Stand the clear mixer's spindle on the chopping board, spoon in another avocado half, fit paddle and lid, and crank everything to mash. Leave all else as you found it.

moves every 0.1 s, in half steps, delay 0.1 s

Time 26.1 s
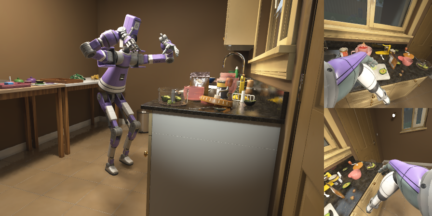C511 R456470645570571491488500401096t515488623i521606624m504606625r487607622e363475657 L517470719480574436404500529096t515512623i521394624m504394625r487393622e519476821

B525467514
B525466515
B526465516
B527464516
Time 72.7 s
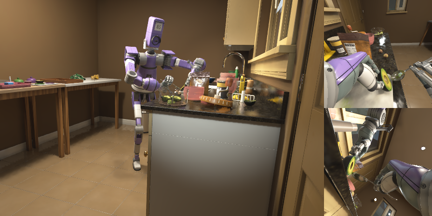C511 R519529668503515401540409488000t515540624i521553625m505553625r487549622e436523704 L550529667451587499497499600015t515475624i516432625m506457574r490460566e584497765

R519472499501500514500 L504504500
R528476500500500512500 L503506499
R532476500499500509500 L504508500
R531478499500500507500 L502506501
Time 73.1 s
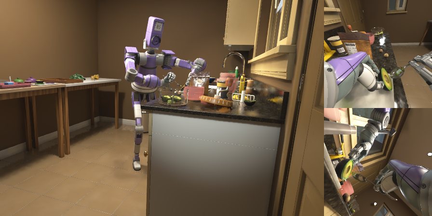C511 R523523669501515401550414488000t515540624i521553625m505553625r487549622e438519702 L551530667451587499497499600015t515475624i516432625m506457574r490460566e584497765

R523486500500500507500 L502504501i499500500
R515496502499500509500 L500502500
R511498502500500507500t501510496i500494498e509488496
R509500501500498507500
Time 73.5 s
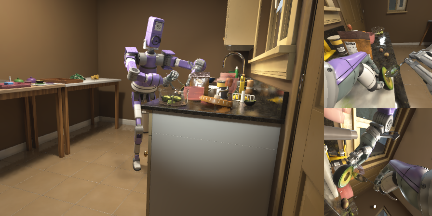C511 R528520669500515401555417488000t515540624i521553625m505553625r487549622e442517702 L551531667451587499497499600016t515475624i515432625m506457574r490460566e584498765

R508502498500498507500
R507502500500500507500
R507500500500500507500
R509500501500500507500
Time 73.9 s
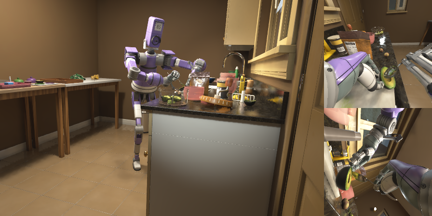C511 R529520668500515401559420488000t516540624i521554625m505553625r488549622e443516701 L551531667451587499497499600016t515475624i515432625m506457574r490460566e584498765

hold
hold
hold
hold
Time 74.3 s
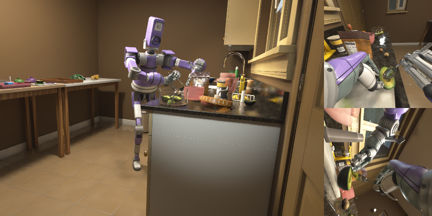C511 R530520668499515401562422488000t516540624i521554625m505553625r488549622e444515701 L551531667451587499497499600015t515475624i515432625m506457574r490460566e584498765

R496492500499500513500 L504504500
R491484499500500528500 L509508501
R488480497499500534500 L510510499
R489484498500500535500 L509510501
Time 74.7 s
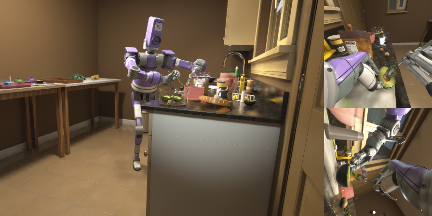C511 R530519668498515401566426488000t516540624i521554625m505553625r488549622e442513700 L552532667451587499497499600016t515475624i515432625m506457574r490460566e584498765

R494492499501500533500e492468486 L503514499
R498498499501500533500e498468487 L500518500
R503504499499500534500 L496518500
R503506499501500531500 L495516501e500500500
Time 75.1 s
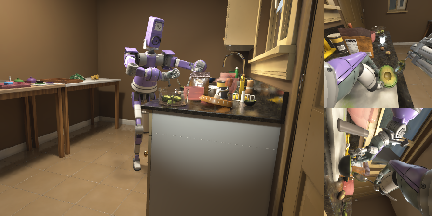C511 R528517668494514401584447488000t516540624i521554625m505553625r488549622e440507697 L553535666451587499497499600016t515475624i515432625m506457574r490460566e584500765

R503506499501500519500t500509497m500498499 L496510500
R500502500500500507500t501507498i499494498r500502500 L498504499
R500502500
hold
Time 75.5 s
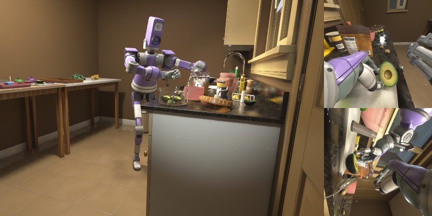C511 R528517668492512401591460488000t515544623i521553625m505552625r488547621e440504696 L552537667451587499497499600016t515475624i515432625m506457574r490460566e584500765

Rm500498499r500501500
hold
hold
Rt500501500i500497499m499500500r500501501
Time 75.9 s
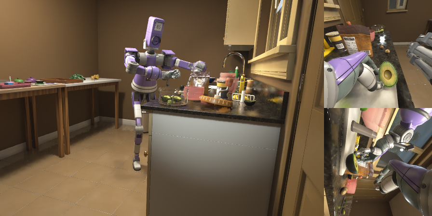C511 R528517668492513401591460488000t515544623i521553625m504551625r488549621e440504696 L552537667451587499497499600016t515475624i515432625m506457574r490460566e584500765

Rt500499500
hold
Rt500501500
Rm501500500
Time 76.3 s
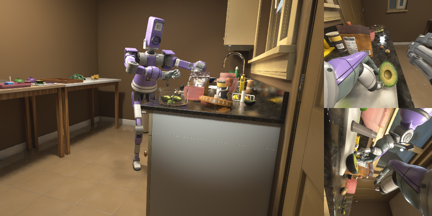C511 R528517668492513401591460488000t515542623i521553625m504551625r488550622e440504696 L552537667451587499497499600016t515475624i515432625m506457574r490460566e584500765

hold
hold
hold
hold
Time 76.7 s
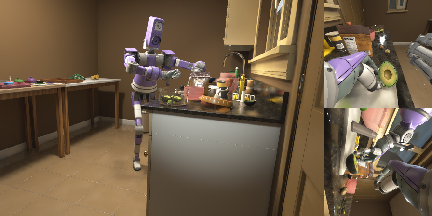C511 R528517668492513401591460488000t515542624i521552625m504551625r488550622e440504696 L552537667451587499497499600016t515475624i515432625m506457574r490460566e584500765

hold
hold
hold
hold
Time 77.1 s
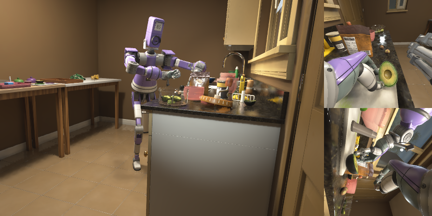C511 R528517668492513401591460488000t515542624i521552625m505551625r488550622e440504696 L552537667451587499497499600016t515475624i515432625m506457574r490460566e584500765

hold
hold
hold
hold
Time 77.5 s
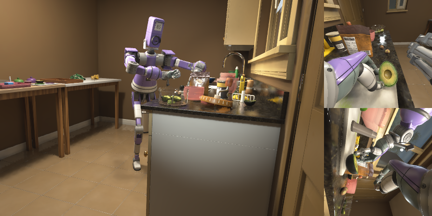C511 R528517668492513401591460488000t515542624i521552625m505551625r488550622e440504696 L552537667451587499497499600016t515475624i515432625m506457574r490460566e584500765

hold
hold
hold
hold
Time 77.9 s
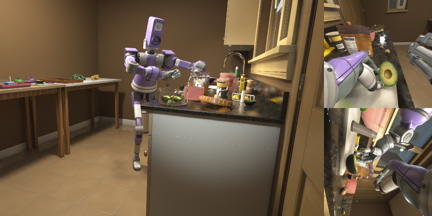C511 R528517668492513401591460488000t515542624i521552625m505551625r488550622e440504696 L552537667451587499497499600016t515475624i515432625m506457574r490460566e584500765

R485496498507504495500r500501500 L502496501
R467494497517506487500t500497500i500502500m499504500r499505500 L504490500
R452490495524510482500t500491500i500508500m499509500r499511500 L507486500
R446490494528512479500t500489500i500510500m500511500r500511500e459504495 L507486500
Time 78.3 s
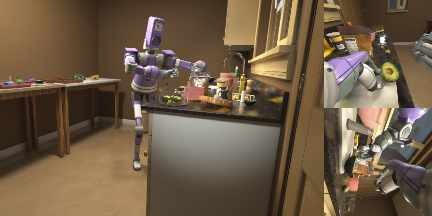C511 R524517668490521403588456482000t515541624i521553625m504553625r487553622e437504696 L553535667451587499497499600016t515475624i515432625m506457574r490460566e584499765

R446490494531512479500m500508501r500509500e458502496 L507482500
R446490494532512477500e457502498 L509472501
R446490494530512476500i500502500 L512446500
R447490492530512476500 L510424503
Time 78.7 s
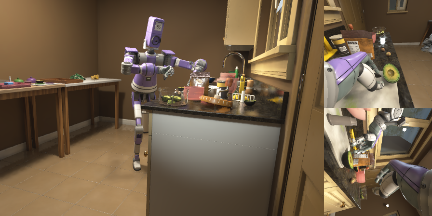C511 R512516667488544411578449464017t515531624i521563625m504563625r487563622e429505695 L555531667451587499497499600015t515475624i515432625m506457574r490460566e585498765

R448490493531514479500 L497408517501498498500
R448490493531514479500 L480406535500494496500
R450492494529512478500e459500504 L458422552500492496500e522460538
R449490491529512478500e456498504 L441438565500490496500
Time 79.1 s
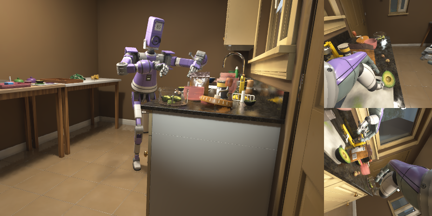C511 R502515666489564424565447446018t515531624i521563625m504563625r487564622e420507696 L553512671453588497494500600015t515474624i515432625m506457574r490460566e587491767

R449490491529512478500e458498505 L430448573500488496500
R449492491532512477500e457500507 L430452573500488496500
R448492493532512477500e456500509 L434452570502488497500
R448492493531512479500e455498511 L439456564502490497500
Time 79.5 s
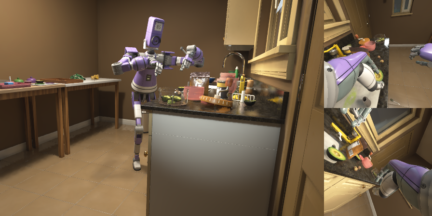C511 R493514665494578438553450432018t515531624i521563625m504563625r487564622e410506697 L541503684456590494486500599015t515474624i515432625m506457574r490460566e591484775

R449494491529512478500e452498514 L453466549501492498500
R448494490530512476500 L467478532501496498500
R448492490531512479500 L485490514
R448494490531512479500
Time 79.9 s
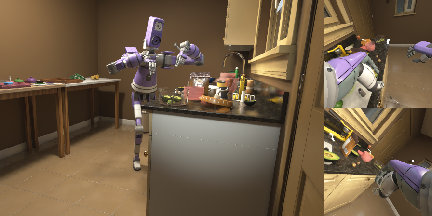C511 R482512664504590457539459418018t515531624i521563625m504563625r487564622e400506700 L531495694459591491480500598015t515474624i515432625m506457574r490460566e591480777

R448494490531512479500 L500500500500500500500
R445494491531512479500
R442494492529512478500
R442494492530512476500
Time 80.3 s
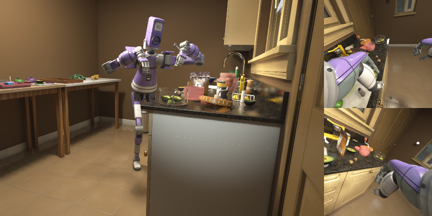C511 R470511663518596480525476406018t515531624i521563625m504563625r487564622e390505704 L530495695459591491480500598015t515474624i515432625m506457574r490460566e591479777

R441494491532512477500
R442494492531512479500e450484531
R448496493524510482500
R459498495520508486500
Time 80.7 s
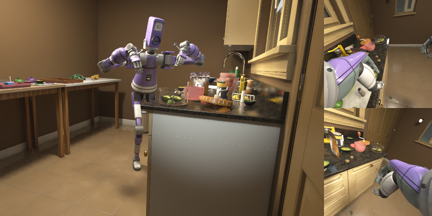C511 R459510662533595499514494401018t515531624i521563625m504563625r487564622e379504710 L530495695459591491480500598015t515474624i515432625m506457574r490460566e591479777

R479500497511504493500
R492500498504502498500
hold
hold
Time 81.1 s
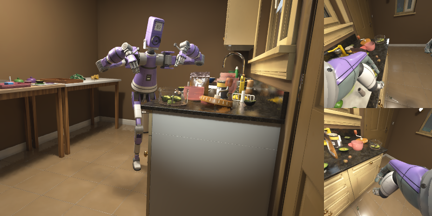C511 R455510662537593504511500401018t515531624i521563625m504563625r487564622e374502713 L530495695459591491480500598015t515474624i515432625m506457574r490460566e591479777

hold
R501502498
R503510495
R503520490501500498500
R502532485e493506508
R500542479499502497500e492506509
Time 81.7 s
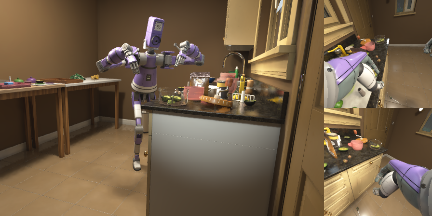C511 R455512661538593504511500401018t515531624i521563625m504563625r487564622e375503714 L530495695459591491480500598015t515474624i515432625m506457574r490460566e591479777

R499556474500502496500e490510513
R497570473500502496500e488514516
R495582474499502497500e487516518
R490596473497502498500e488518521
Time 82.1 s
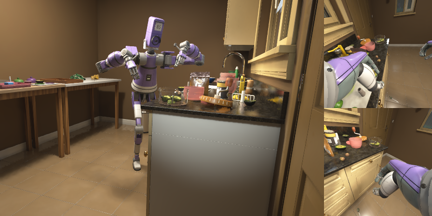C511 R455523656540592504510500401018t515531624i521563625m504563625r487564622e373505716 L530495695459591491480500598015t515474624i515432625m506457574r490460566e591479777

R485606478497500498500e486518524
R477620484497498498500e484518528
R468636495496496500500e480518530
R460644509495494501500e479516532
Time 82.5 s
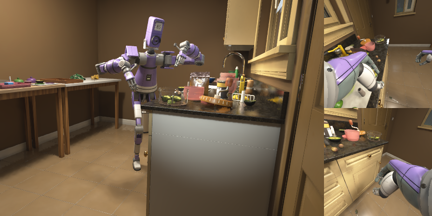C511 R452545651541591503511498401018t515531624i521563625m504563625r487564622e370509721 L530495695459591491480500598015t515474624i515432625m506457574r490460566e591479777

R451654525495490504500e480516535
R444654541494486506500e482514536
R445650558489478507500e483514534
R456638572482466508500e486516531
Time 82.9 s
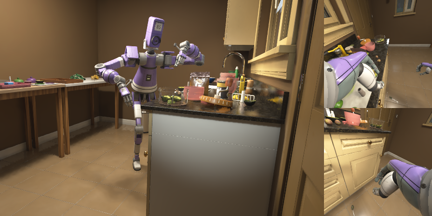C511 R443576656539592503518495402018t515531624i521563625m504563625r487564622e366512727 L530495695459591491480500598015t515474624i515432625m506457574r490460566e591479777

R481618579473448510500e495522525
R517582575464436509500e506526513
R542562578460426509500
R555550585461418507500
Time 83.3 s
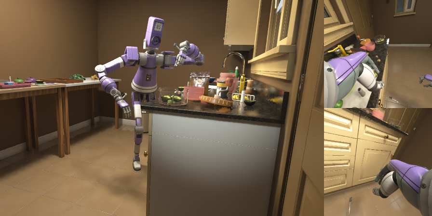C511 R438600670532595497550480416018t515531624i521563625m504563625r487564622e365516732 L530495695459591491480500598015t515474624i515432625m506457574r490460566e591479777

R553548596464416507500
R548552612467412504500e521530500
R537556628472408504500e520532505
R519560646476404505500e521530503
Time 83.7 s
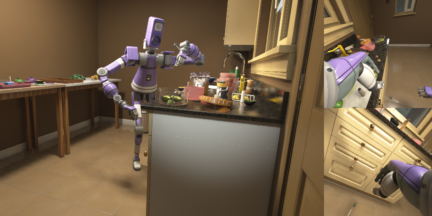C511 R449611690532594491588467466018t515531624i521563625m504563625r487564622e369522732 L530495695459591491480500598015t515474624i515432625m506457574r490460566e591479777

R501560649484404504500e522526499
R481562651488402505500e523526500
R460558644492406507500e523524500
R442554635495408509500e522522499
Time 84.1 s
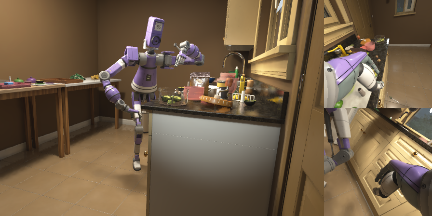C511 R450623722533594500588469536018t515531624i521563625m504563625r487564622e374529733 L530495695459591491480500598015t515474624i515432625m506457574r490460566e591479777

R426552626498408511500e523524500
R413546609500410512500e523524500
R405538591504414514500e523520500
R400532572505420515500e522520499
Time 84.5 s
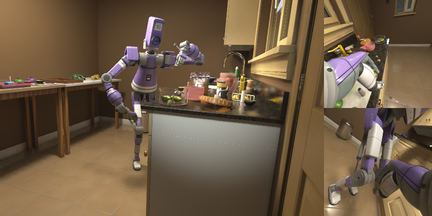C511 R435634749521596516549475583018t515531624i521563625m504563625r487564622e378533734 L530495695459591491480500598015t515474624i515432625m506457574r490460566e591479777

R400526553505426515500e521518500
R403520536505430515500e518516501
R409514521504434516500e518516501
R421510509503442515500e518514501
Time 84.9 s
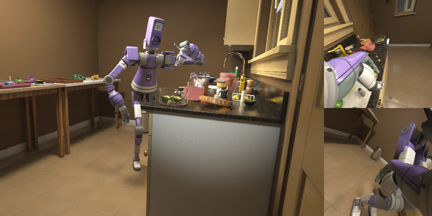C511 R413640762500597526501474597018t515531624i521563625m504563625r487564622e381537734 L530495695459591491480500598015t515474624i515432625m506457574r490460566e591479777

R428506500503450515500e516512500
R439504494503456515500e513512501
R450502490502462513500e511510502
R460500488501468510500e511508502
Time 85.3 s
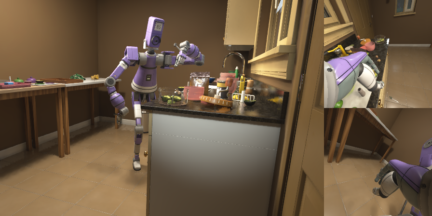C511 R396641763480595525468470590018t515531624i521563625m504563625r487564622e384539735 L530495695459591491480500598015t515474624i515432625m506457574r490460566e591479777

R471500490499478509500
R479500492500484507500
R487500495500490504500
hold
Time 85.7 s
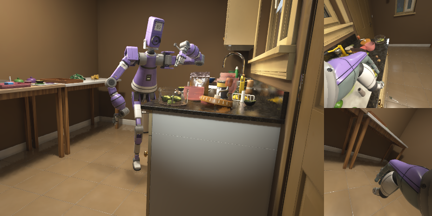C511 R389641761470593521454466582018t515531624i521563625m504563625r487564622e386541735 L530495695459591491480500598015t515474624i515432625m506457574r490460566e591479777

hold
hold
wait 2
B500499502
B499497507
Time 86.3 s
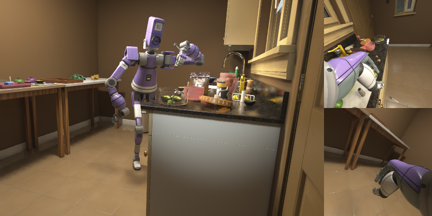C511 R388641760469593520453466582018t515531624i521563625m504563625r487564622e386541735 L530495695459591491480500598015t515474624i515432625m506457574r490460566e591479777

B498495514
R500500500 B497492520
B496490525
B494487531
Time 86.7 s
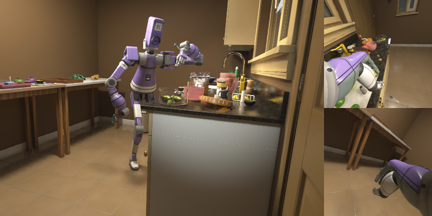C511 R388641758468593519450466580018t515531624i521563625m504563625r487564622e387541732 L532495697459591490476500597015t515474624i515432625m506457574r490460566e590479782

B494485537
B493483542
B493481546
B492479552
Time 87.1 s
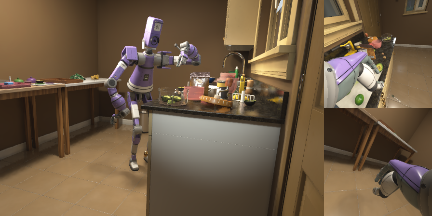C511 R386641750466593516442466574018t515531624i521563625m504563625r487564622e388541724 L536495705460591486466500594015t515474624i515432625m506457574r490460566e585479795

B491477558
B491475562
B490474565
B490472569
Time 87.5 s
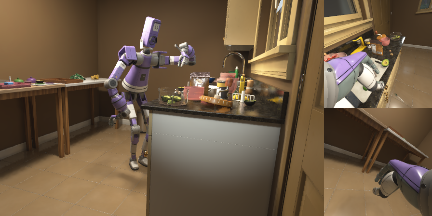C511 R386641738464593510431466564018t515531624i521563625m504563625r487564622e391541713 L541495718463591479452500587015t515474624i515432625m506457574r490460566e574479815

B489470573
B489469576
B489468579
B489467583
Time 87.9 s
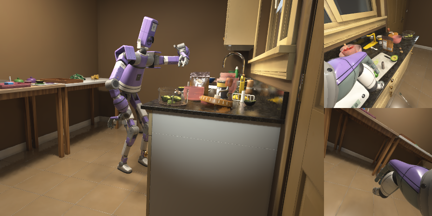C511 R388641723463593503419466548018t515531624i521563625m504563625r487564622e398541699 L543495735468591472434500576015t515474624i515432625m506457574r490460566e556479837

B488465585
B487465586
B487465586
B488464590
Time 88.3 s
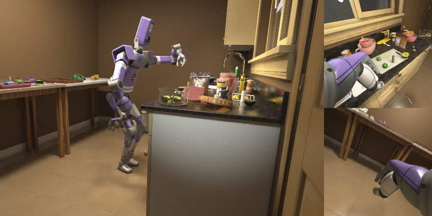C511 R394641706463593494410466528018t515531624i521563625m504563625r487564622e410541686 L542495755476591465418500558015t515474624i515432625m506457574r490460566e530479857

B488463591
B488463590
B487463589
B487463590
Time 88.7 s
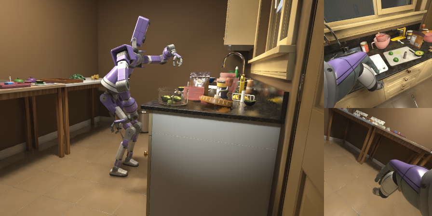C511 R405641690466593484406466503018t515531624i521563625m504563625r487564622e426541675 L536495776486591460406500534015t515474624i515432625m506457574r490460566e498479871

B487464588
B488465586
B489466584
B489467584
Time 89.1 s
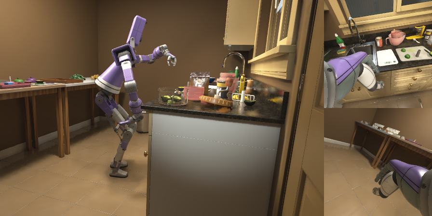C511 R420641678471593476408467479018t515531624i521563625m504563625r487564622e444541668 L524495794496591458400500509015t515474624i515432625m506457574r490460566e463479877

B488468579
B488468578
B489469575
B490472570
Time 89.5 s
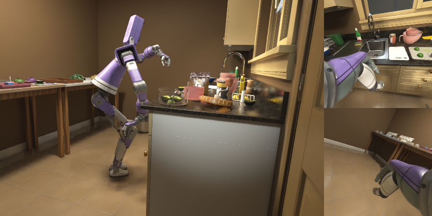C511 R434641671477593471414466461018t515531624i521563625m504563625r487564622e461541667 L512495807505591458401500489015t515474624i515432625m506457574r490460566e431479874

B490473567
B491475562
B491476559
B492479553
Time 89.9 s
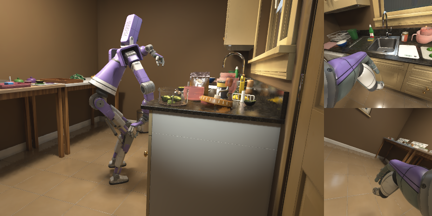C511 R450641667484593466425466442018t515531624i521563625m504563625r487564622e476541668 L495495817514591460406500466015t515474624i515432625m506457574r490460566e406479866

B492480550
B493483544
B494485538
B495487533
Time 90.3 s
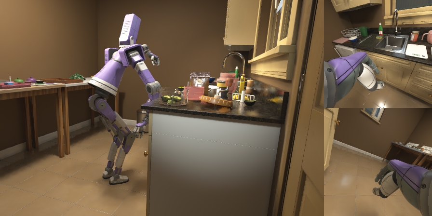C511 R461641666489593465435466432018t515531624i521563625m504563625r487564622e486541672 L484495821520591463412500453015t515474624i515432625m506457574r490460566e388479857

B495489528
B496491522
B498494515
B499496509
